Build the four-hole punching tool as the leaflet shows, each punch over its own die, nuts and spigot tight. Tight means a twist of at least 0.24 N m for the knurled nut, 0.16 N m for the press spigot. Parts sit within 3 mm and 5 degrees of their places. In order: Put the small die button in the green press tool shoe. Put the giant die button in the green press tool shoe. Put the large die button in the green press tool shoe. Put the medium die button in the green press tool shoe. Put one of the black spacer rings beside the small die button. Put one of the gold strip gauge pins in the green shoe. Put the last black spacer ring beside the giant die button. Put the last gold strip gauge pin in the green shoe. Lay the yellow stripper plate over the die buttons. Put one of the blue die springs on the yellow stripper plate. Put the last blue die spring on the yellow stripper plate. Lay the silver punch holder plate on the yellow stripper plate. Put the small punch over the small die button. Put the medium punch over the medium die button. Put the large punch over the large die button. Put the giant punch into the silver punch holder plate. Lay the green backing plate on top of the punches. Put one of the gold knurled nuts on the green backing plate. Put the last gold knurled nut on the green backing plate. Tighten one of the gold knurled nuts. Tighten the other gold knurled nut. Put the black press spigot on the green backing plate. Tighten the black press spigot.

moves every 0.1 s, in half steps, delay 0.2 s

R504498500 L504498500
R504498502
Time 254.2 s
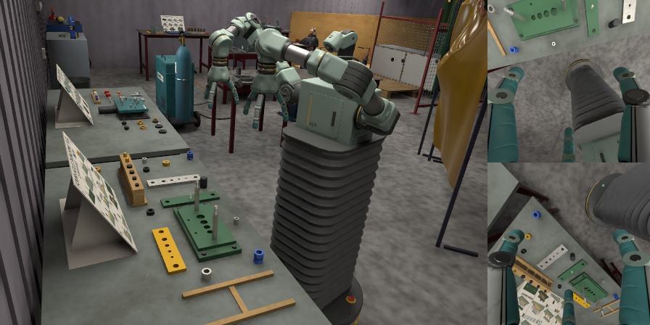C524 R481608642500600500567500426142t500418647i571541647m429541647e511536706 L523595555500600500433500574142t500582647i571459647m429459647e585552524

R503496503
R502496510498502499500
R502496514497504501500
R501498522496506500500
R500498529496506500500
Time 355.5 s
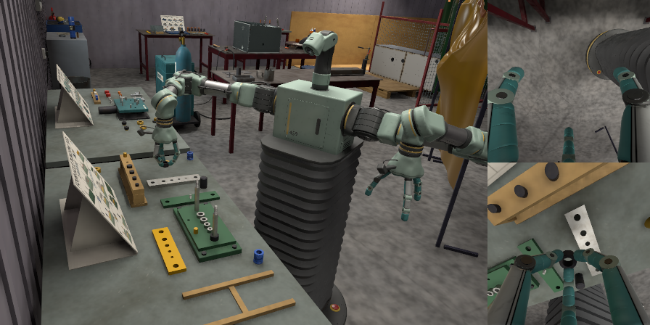C524 R438655584499600500555500584021t500482646i515509646m483510646e443593654 L621630488500600500418500558142t500582647i571459647m429459647e686592504

R575462404498526499500
R576464402500524500500
R575466404500524500500t500509496i489494494m512493494
R575464404500520500500t500507497i491495496m510495496
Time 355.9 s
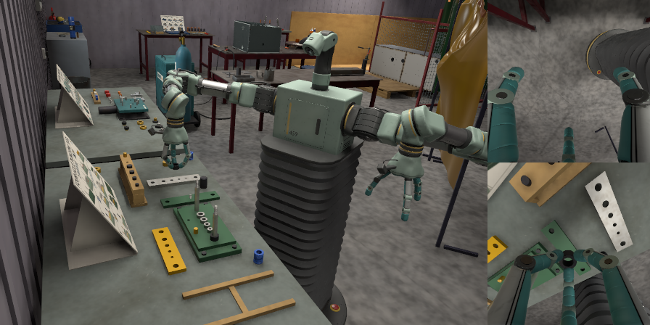C524 R451649567500600500568500574021t500482646i515509646m483510646e440589636 L621630488500600500418500558142t500582647i571459647m429459647e686592504

R578464403498516499500
R576466407498512499500
R568472413498510499500m510494495
R549490439
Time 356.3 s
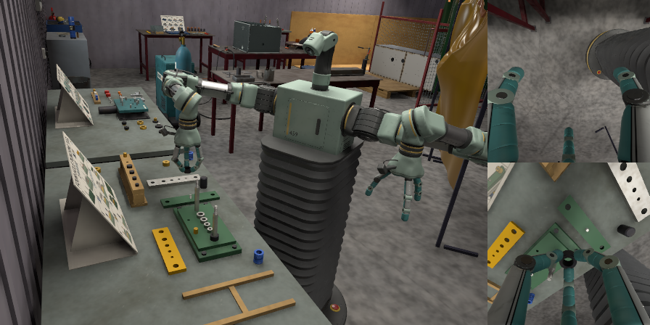C524 R465643549500600500575500566022t500482646i515509647m482510646e441585615 L621630488500600500418500558142t500582647i571459647m429459647e686592504

R529508464
R511512488
hold
hold
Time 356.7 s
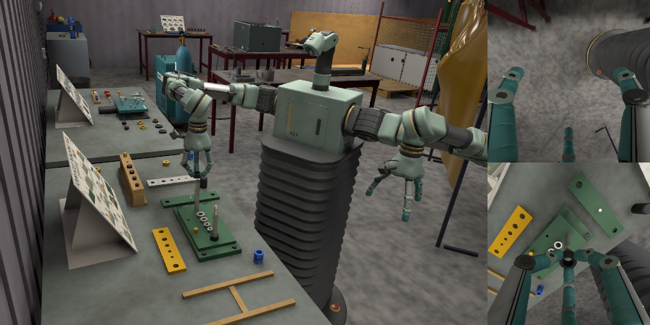C524 R472643540500600500577500564022t500482646i515509647m482510646e443585605 L621630488500600500418500558142t500582647i571459647m429459647e686592504

hold
hold
hold
hold
R498500503
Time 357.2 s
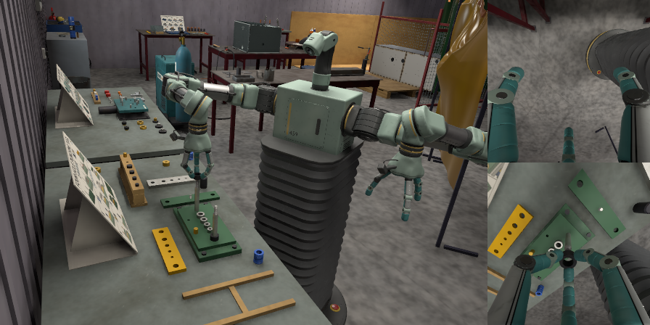C524 R471643540500600500577500564022t500482646i515509647m482510646e443585605 L621630488500600500418500558142t500582647i571459647m429459647e686592504

hold
hold
hold
R499508502503500500500
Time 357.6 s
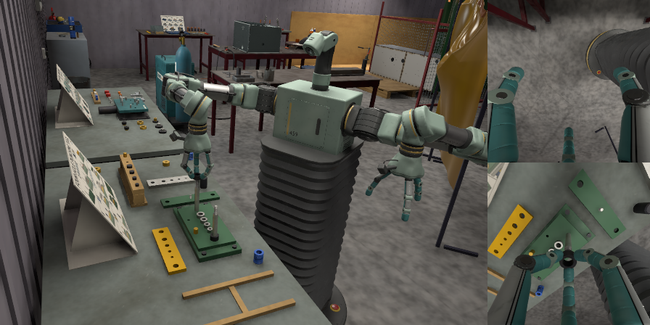C524 R471643540500600500577500564022t500482646i515509647m482510646e443586605 L621630488500600500418500558142t500582647i571459647m429459647e686592504

R500520500504500501500
R502538501504500501500
R502550504
R501558506
R498562506
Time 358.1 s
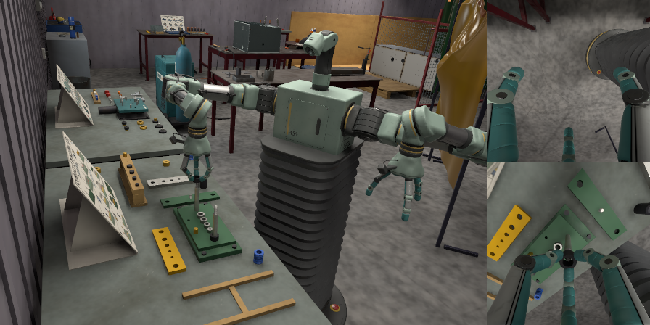C524 R471648540500600502577499564022t500482646i515509647m482510646e443589603 L621630488500600500418500558142t500582647i571459647m429459647e686592504

R499562504
R500562503t500509496i489494494m512492494
R500560503t500510496i488493494m514492493
R500558503t500509496i489494494m513493494
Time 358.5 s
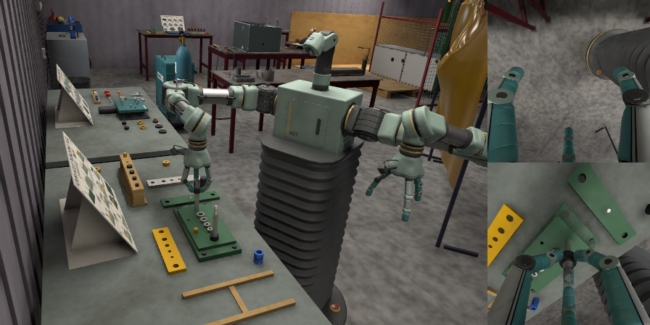C524 R471659540500600502577499564022t500482646i515509646m482510646e443595603 L621630488500600500418500558142t500582647i571459647m429459647e686592504

R500548503t500507497i492495496m511494495
R500536503
R499520502
hold
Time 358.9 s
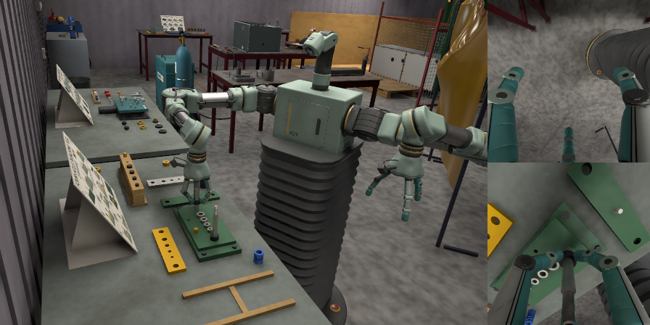C524 R471669540500600502577499564021t500482646i515509646m482510646e443601602 L621630488500600500418500558142t500582647i571459647m429459647e686592504

hold
R500498503
hold
Rt500505498i493497497m508495496
R499498502500502500500t500502499i498499499m503498499
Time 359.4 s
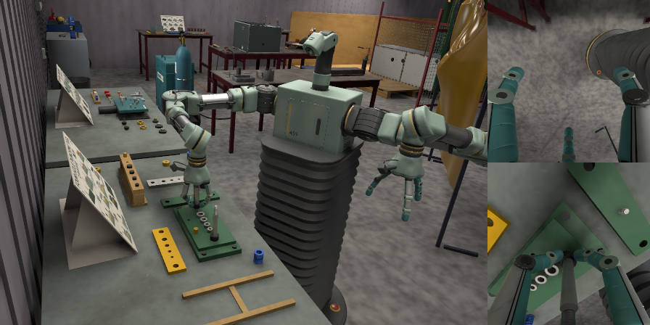C524 R471671540500600502577499564022t500481646i515509646m482510646e443602602 L621630488500600500418500558142t500582647i571459647m429459647e686592504

R498498503500504500500t500499500i501500500m499500500
R499498502500506500500t500498500i502501500m498501500
R499496502500506500500t500497500i503501500m497502500
R499496502500506500500t500496500i504502500m497502500
R500494503500506500500t500496500i505503500
